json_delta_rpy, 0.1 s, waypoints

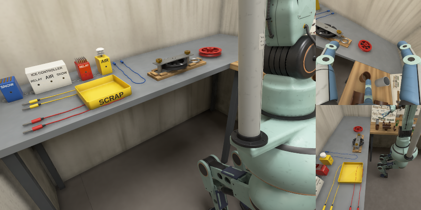R 242 -217 1072, 91 14 -39, 13 -99 -4, 142, tips 0 -82 147, 71 41 147, -71 41 147. Base. Camera -370 561 1180, 79 -31 -53, -40 -91 -8

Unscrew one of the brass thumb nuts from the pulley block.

{"arm": {"position": {"x": -2.0, "y": -0.6, "z": 0.2}, "rotation": {"roll": 0.1, "pitch": -0.1, "yaw": 0.0}}, "base": {"forward": 14.4, "left": 10.0, "turn_left": 1.0}}
